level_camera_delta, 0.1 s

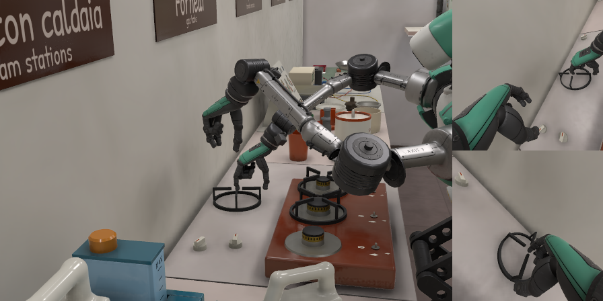R 58 592 1547, 0 100 0, -100 0 3, 46, tips 15 5 124, 15 88 125, 6 44 74, -10 40 66, -22 39 59. L -13 380 1290, 0 100 1, 73 1 -69, 51, tips 15 -14 125, 24 -80 126, 6 -80 126, -10 -40 66, -21 -39 60. Base. Camera 644, -1 29 96, 100 3 0

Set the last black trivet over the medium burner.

R501500500500500500498t500503500i500498500m500500500r500500500l500500500 L500500500500500500501t500500500i500500500m500500500r500500500l500500500 B500500500
